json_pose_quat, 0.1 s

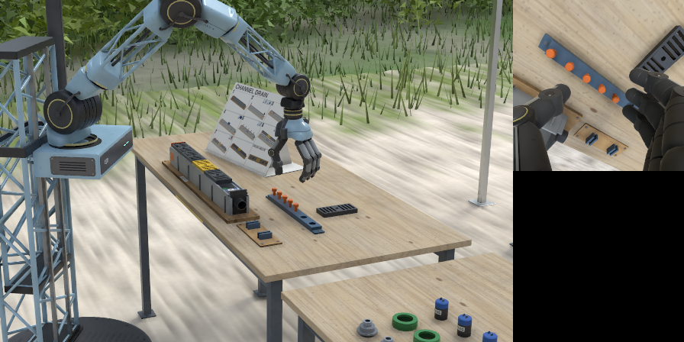R 723 151 126, 1 -1 -100, 92 -39 1, 79, tips 0 -52 176, 30 50 178, 0 50 178, -30 50 178. Base. Camera 990 -2410 925, -14 94 -30, 99 15 0
{"arm": {"position": [0.723, 0.151, 0.126], "rotation": [0.005, 0.834, 0.552, 0.003], "gripper": 0.079, "thumb": [0.000, -0.052, 0.176], "index": [0.030, 0.050, 0.178], "middle": [0.000, 0.050, 0.178], "ring": [-0.030, 0.050, 0.178]}, "base": [0.000, 0.000, 0.000]}

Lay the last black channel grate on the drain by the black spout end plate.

{"arm": {"position": [0.788, 0.139, 0.112], "rotation": [0.013, 0.893, 0.450, 0.007], "gripper": 0.080, "thumb": [0.000, -0.053, 0.176]}}
